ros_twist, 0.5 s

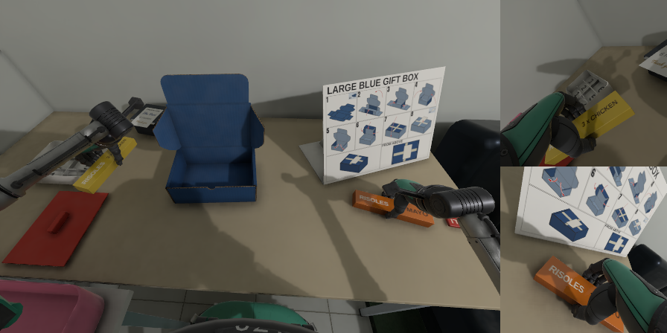R 428 -375 816, -1 1 -100, 97 -25 -1, 43, tips 14 16 124, 20 74 126, 4 74 125, -13 74 122, -28 73 109. L 493 452 899, 4 16 -99, -19 -97 -17, 43, tips 15 -17 125, 21 -75 125, 4 -75 125, -12 -76 121, -27 -71 109. Base. Head 3 45. Camera 119 5 1332, 65 4 -76, 6 -100 -1

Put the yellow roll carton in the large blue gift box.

right_twist: {linear: {x: 0.000, y: 0.000, z: 0.000}, angular: {x: 0.00, y: 0.00, z: 0.00}}
right_gripper: {position: 0.028}
right_thumb: {thumb_x: 0.000, thumb_y: 0.000, thumb_z: 0.000}
right_index: {index_x: 0.000, index_y: 0.000, index_z: 0.000}
right_middle: {middle_x: 0.000, middle_y: 0.000, middle_z: 0.000}
right_ring: {ring_x: 0.000, ring_y: 0.000, ring_z: 0.000}
right_little: {little_x: 0.000, little_y: 0.000, little_z: 0.000}
left_twist: {linear: {x: -0.154, y: -0.165, z: 0.072}, angular: {x: 0.00, y: 0.00, z: -0.96}}
left_gripper: {position: 0.028}
left_thumb: {thumb_x: 0.000, thumb_y: 0.000, thumb_z: 0.000}
left_index: {index_x: 0.000, index_y: 0.000, index_z: 0.000}
left_middle: {middle_x: 0.000, middle_y: 0.000, middle_z: 0.000}
left_ring: {ring_x: 0.000, ring_y: 0.000, ring_z: 0.000}
left_little: {little_x: 0.000, little_y: 0.000, little_z: 0.000}
cmd_vel: {linear: {x: 0.000, y: 0.000}, angular: {z: 0.000}}
head: {pan: 0.00, tilt: 0.00}
